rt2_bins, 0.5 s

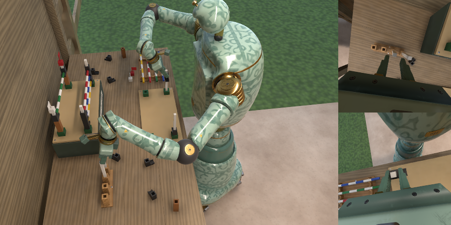R 270 -161 156, -51 0 -86, 0 100 0, 21. L 593 373 207, 28 0 -96, -1 -100 0, 30. Base. Camera 422 1055 1188, -9 -67 -74, -99 14 0

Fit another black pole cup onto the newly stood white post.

0 128 128 66 128 128 128 224 137 128 97 126 128 130 185 128 128 128
